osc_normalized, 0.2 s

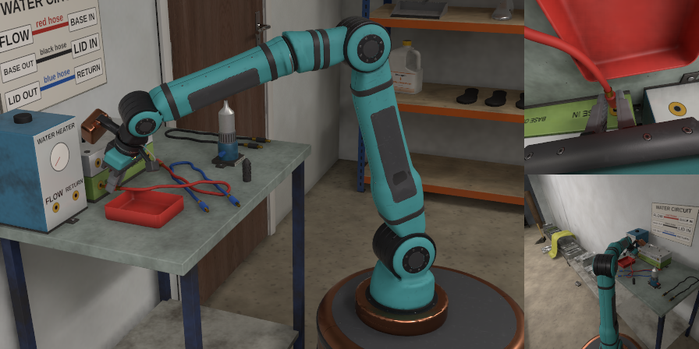R 794 202 44, 43 -21 -88, 32 94 -7, 14. Camera 280 1779 721, 9 -92 -38, -100 -8 -2

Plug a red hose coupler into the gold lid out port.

[0.025, -0.010, 0.000, 0.000, 0.000, 0.000, 0.99]
